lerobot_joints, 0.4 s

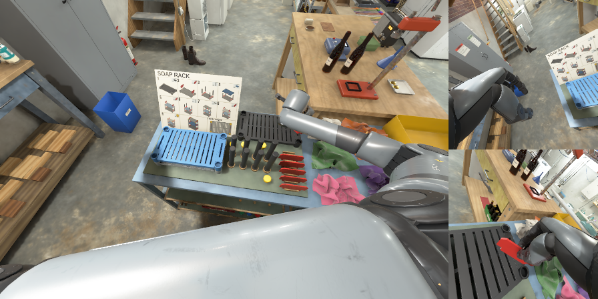R joints 24 64 -47 98 25 -86 110, 558 -446 130, 1 -5 -100, 35 -94 5, 0, tips 16 39 123, 24 53 125, 6 54 124, -13 42 57. L joints 19 80 26 122 83 -103 32, 466 387 549, 0 0 -100, -100 0 0, 20, tips 17 -21 123, 26 -71 125, 6 -44 75, -13 -40 67. Torso joints 766. Base. Head -10 59. Camera 117 -11 705, 51 -9 -86, -17 -99 0
{"right_j1.pos": 24.2, "right_j2.pos": 64.3, "right_j3.pos": -46.6, "right_j4.pos": 97.9, "right_j5.pos": 25.2, "right_j6.pos": -86.0, "right_j7.pos": 110.3, "right_grip.pos": 0, "right_thumb_x.pos": 16.0, "right_thumb_y.pos": 38.8, "right_thumb_z.pos": 123.4, "right_index_x.pos": 24.0, "right_index_y.pos": 53.5, "right_index_z.pos": 125.2, "right_middle_x.pos": 5.6, "right_middle_y.pos": 54.2, "right_middle_z.pos": 123.9, "right_ring_x.pos": -13.5, "right_ring_y.pos": 42.1, "right_ring_z.pos": 56.9, "left_j1.pos": 19.4, "left_j2.pos": 79.7, "left_j3.pos": 26.5, "left_j4.pos": 122.2, "left_j5.pos": 83.3, "left_j6.pos": -103.1, "left_j7.pos": 32.3, "left_grip.pos": 21, "left_thumb_x.pos": 17.1, "left_thumb_y.pos": -21.1, "left_thumb_z.pos": 123.5, "left_index_x.pos": 25.7, "left_index_y.pos": -70.9, "left_index_z.pos": 125.1, "left_middle_x.pos": 5.6, "left_middle_y.pos": -43.8, "left_middle_z.pos": 74.7, "left_ring_x.pos": -13.1, "left_ring_y.pos": -40.4, "left_ring_z.pos": 67.2, "t1.pos": 765.7, "forward.pos": 0.0, "left.pos": 0.0, "turn_left.pos": 0.0, "pan.pos": -9.7, "tilt.pos": 58.9}

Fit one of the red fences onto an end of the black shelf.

{"right_j1.pos": 29.2, "right_j2.pos": 58.3, "right_j3.pos": -46.4, "right_j4.pos": 87.7, "right_j5.pos": 27.5, "right_j6.pos": -94.8, "right_j7.pos": 118.8, "right_grip.pos": 0, "right_thumb_x.pos": 19.1, "right_thumb_y.pos": 58.6, "right_thumb_z.pos": 115.4, "right_index_x.pos": 23.0, "right_index_y.pos": 41.5, "right_index_z.pos": 120.3, "right_middle_x.pos": 5.6, "right_middle_y.pos": 46.7, "right_middle_z.pos": 119.9, "right_ring_x.pos": -13.2, "right_ring_y.pos": 41.3, "right_ring_z.pos": 57.4, "left_j1.pos": 19.4, "left_j2.pos": 79.7, "left_j3.pos": 26.5, "left_j4.pos": 122.1, "left_j5.pos": 83.3, "left_j6.pos": -103.1, "left_j7.pos": 32.3, "left_grip.pos": 21, "left_thumb_x.pos": 17.0, "left_thumb_y.pos": -21.3, "left_thumb_z.pos": 123.5, "left_index_x.pos": 25.8, "left_index_y.pos": -71.1, "left_index_z.pos": 125.1, "left_middle_x.pos": 5.6, "left_middle_y.pos": -43.8, "left_middle_z.pos": 74.5, "left_ring_x.pos": -12.9, "left_ring_y.pos": -40.2, "left_ring_z.pos": 66.7, "t1.pos": 765.6, "forward.pos": 0.0, "left.pos": 0.0, "turn_left.pos": 0.0, "pan.pos": -9.5, "tilt.pos": 58.8}
